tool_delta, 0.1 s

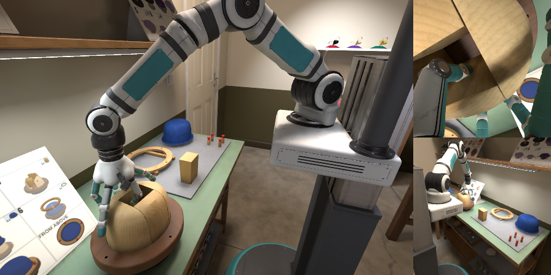R -236 411 466, 1 100 0, -95 1 30, 51, tips 0 -36 147, 111 -36 130, 19 27 146, -18 26 146, -111 -36 130. Base. Camera 1349, 1 40 92, 100 -2 0

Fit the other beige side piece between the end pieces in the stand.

R500500500500500500504t500498500i500500500m502504500r498504500l499500499 B500500500
